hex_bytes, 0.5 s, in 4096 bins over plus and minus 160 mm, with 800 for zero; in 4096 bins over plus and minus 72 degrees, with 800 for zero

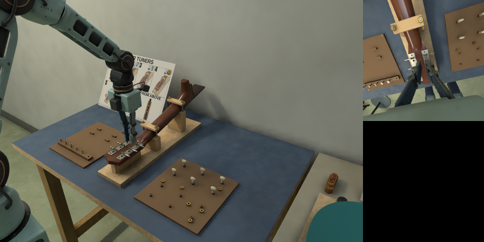R -194 549 854, 0 100 1, 81 0 -59, 14. Base. Camera 672, -1 50 87, 100 2 0

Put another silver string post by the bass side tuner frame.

614358804800800800E60800800800
